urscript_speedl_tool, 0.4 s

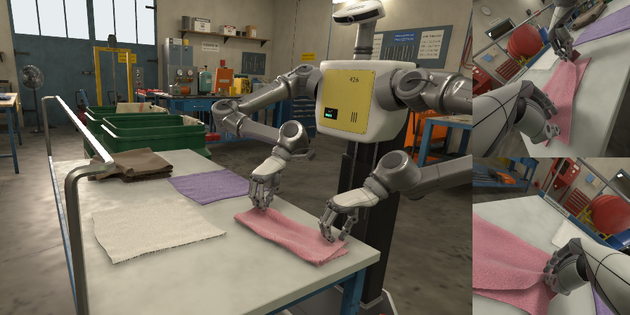R 105 385 879, 0 100 0, -84 0 -55, 0, tips 18 49 132, 27 63 136, 7 63 135, -11 56 131. L 283 406 747, -11 99 0, 99 11 6, 20, tips 16 -33 135, 25 -69 136, 6 -69 135, -11 -69 131. Base. Camera 1236, 1 26 96, 100 -4 0

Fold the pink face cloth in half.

speedl(in_tool([0.000, 0.000, 0.000, 0.00, 0.00, 0.00]), a=5) # right
rq_move(255) # right
set_thumb([0.000, 0.000, 0.000]) # right
set_index([0.000, 0.000, 0.000]) # right
set_middle([0.000, 0.000, 0.000]) # right
set_ring([0.000, 0.000, 0.000]) # right
speedl(in_tool([0.009, 0.006, -0.002, -0.01, -0.02, -0.04]), a=5) # left
rq_move(161) # left
set_thumb([-0.003, 0.011, -0.001]) # left
set_index([-0.001, -0.011, -0.001]) # left
set_middle([0.000, -0.013, 0.000]) # left
set_ring([0.000, -0.014, 0.000]) # left
set_base([0.000, 0.000, 0.000])
